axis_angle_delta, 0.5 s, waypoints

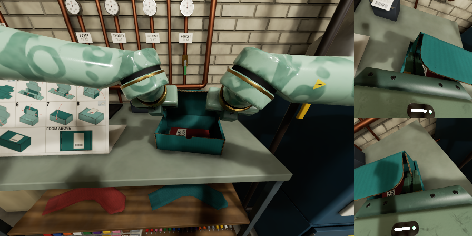R 637 -104 996, 79 -7 -61, -13 -99 -5, 2. L 647 90 996, 79 2 -61, 6 -100 5, 2. Base. Head 5 28. Camera 280 8 1154, 88 8 -47, 9 -100 0

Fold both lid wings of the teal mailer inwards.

right position: -0.9 -0.1 -3.0; rotation: 0.00 -1.00 0.01 13.6; gripper: 0.0
left position: -0.9 0.1 -3.1; rotation: -0.04 -1.00 0.01 13.4; gripper: 2.0
base: 0.0 0.0 0.0
